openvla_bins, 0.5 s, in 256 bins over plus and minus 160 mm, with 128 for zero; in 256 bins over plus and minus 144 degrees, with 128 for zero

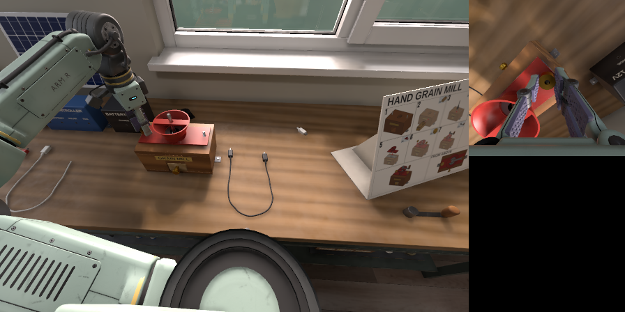R -265 -86 564, 0 61 79, -67 -59 45, 25. Base. Camera 1340, 0 -61 -79

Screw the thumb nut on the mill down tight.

127 128 128 128 163 173 38 128 128 128
